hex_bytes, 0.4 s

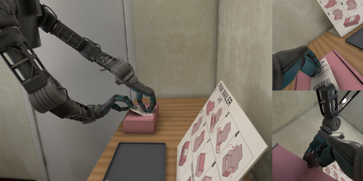R -54 369 980, 94 30 -18, 30 -95 -7, 0, tips 14 43 121, 20 57 124, 4 60 124, -12 59 121. L 23 385 965, 3 100 -2, -98 3 19, 0, tips 14 -40 122, 21 -54 123, 4 -54 124, -13 -53 122. Base. Camera 1283, -2 28 96, 100 7 0

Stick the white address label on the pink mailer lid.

8037F37CF800800800FFF7FF7F380C800800800800800800800800800800800800800800800FFF800800800800800800800800800800800800800800800
